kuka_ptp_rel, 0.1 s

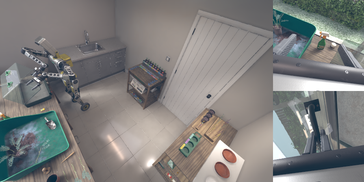R joints 125 2 -111 127 65 -97 46, 403 -22 293, 84 -19 -50, -49 11 -86, 12. L joints 118 78 -104 124 36 -53 -111, 537 332 411, 97 6 -25, 6 -100 0, 110. Torso joints 485. Base. Camera 596 1802 1475, -59 -35 -73, -60 79 11

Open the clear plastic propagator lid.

R: PTP_REL {A1 1.04, A2 2.76, A3 0.04, A4 -1.57, A5 -1.03, A6 2.11, A7 -4.04}
R: GRIP(8.4)
L: PTP_REL {A1 0.00, A2 0.06, A3 0.00, A4 0.01, A5 0.02, A6 0.04, A7 -0.03}
